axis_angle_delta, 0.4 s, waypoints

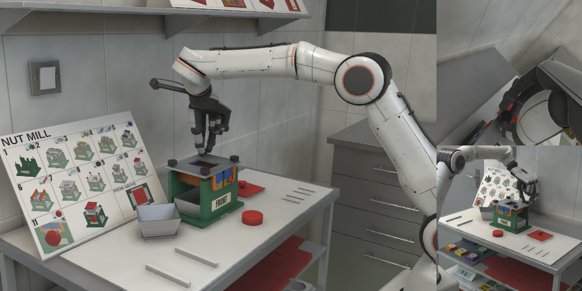R 743 68 172, 3 -4 -100, 48 -88 5, 16, tips 16 48 175, 34 85 178, 7 86 177, -14 61 80, -31 60 72. Base. Camera -190 907 530, 69 -67 -27, -69 -72 2

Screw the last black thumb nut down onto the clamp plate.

position: 0.0 -0.1 -0.2; rotation: -0.16 0.14 -0.98 0.4; gripper: 3.6; thumb: 0.6 -1.2 0.1; index: 0.0 0.9 0.0; middle: 0.2 0.7 0.0; ring: 0.0 -0.2 0.9; little: 0.0 -0.3 0.8
base: 0.0 0.0 0.0
